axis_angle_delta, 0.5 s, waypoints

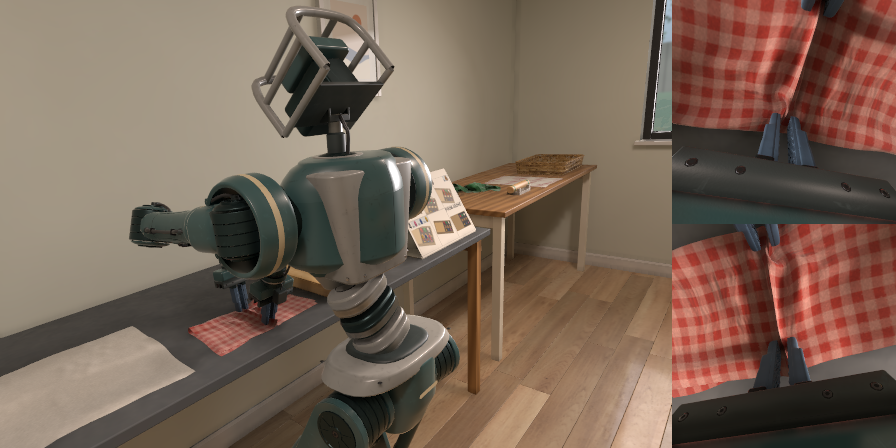R 327 1 816, 31 0 -95, 1 -100 0, 11. L 456 -3 815, -13 0 -99, -1 100 0, 11. Base. Camera -569 630 1336, 68 -69 -25, -73 -68 -8

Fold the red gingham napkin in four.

right position: 0.0 0.0 -0.1; rotation: 0.02 1.00 -0.02 0.3; gripper: 0.1
left position: 0.0 0.1 -0.2; gripper: 0.6
base: 0.0 0.0 0.0
